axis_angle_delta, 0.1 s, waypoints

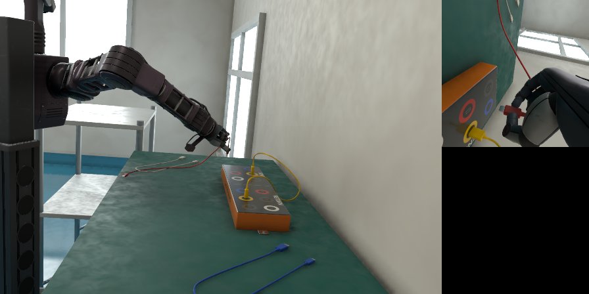R 264 -586 116, 46 -67 -58, 83 56 1, 3, tips 14 27 90, 16 47 93, 5 38 52, -8 36 46, -19 35 43. Base. Camera -920 -978 376, 92 33 -20, 35 -93 9

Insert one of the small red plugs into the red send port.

position: 0.7 -1.9 -1.0; rotation: -0.49 -0.28 -0.83 9.1; gripper: 0.0; thumb: 0.1 1.5 -0.9; index: 0.3 -1.6 -1.1; middle: 0.0 0.0 0.0; ring: 0.0 0.0 0.0; little: 0.0 0.0 0.0
base: 0.0 0.0 0.0
